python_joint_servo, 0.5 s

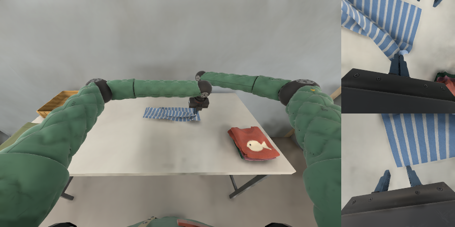R joints 86 35 -99 77 96 -85 -137, 897 -223 862, -18 1 -98, 4 100 0, 45. L joints 83 14 -91 102 68 -89 89, 711 -166 929, 24 0 -97, -1 -100 0, 2. Torso joints 668. Base. Head 0 42. Camera 150 -3 1432, 73 0 -68, 0 -100 0
right.servo_j([1.505, 0.609, -1.732, 1.337, 1.679, -1.484, -2.385])
right.gripper.move(0.045)
left.servo_j([1.451, 0.238, -1.588, 1.786, 1.193, -1.548, 1.550])
left.gripper.move(0.002)
torso.move(0.668)
base.move(0.000, 0.000, 0.000)
head.move(0.001, 0.734)

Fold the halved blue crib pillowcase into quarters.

right.servo_j([1.489, 0.608, -1.732, 1.344, 1.670, -1.471, -2.377])
right.gripper.move(0.042)
left.servo_j([1.452, 0.238, -1.588, 1.785, 1.194, -1.549, 1.549])
left.gripper.move(0.000)
